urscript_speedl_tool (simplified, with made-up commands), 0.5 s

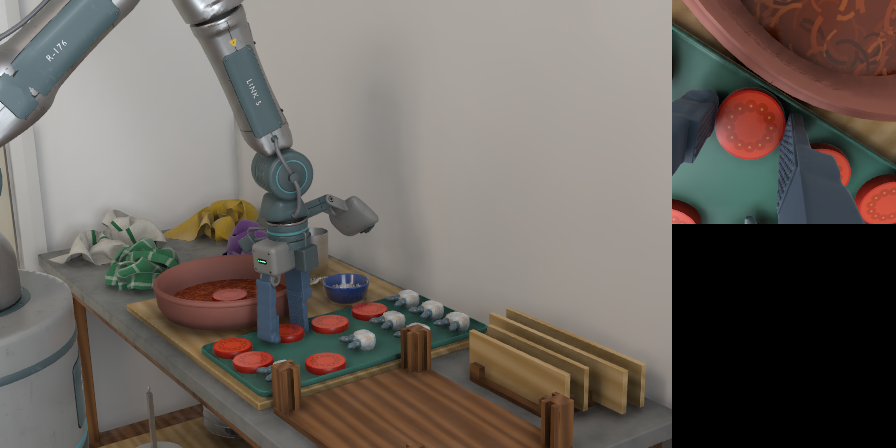R -82 594 1517, 4 100 4, 65 -6 76, 53. Base. Camera 622, -1 28 96, 100 4 0

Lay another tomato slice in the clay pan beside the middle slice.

speedl(in_tool([0.003, 0.005, -0.075, 0.00, 0.00, -0.01]), a=5)
rq_move(107)
set_base([0.000, 0.000, 0.000])
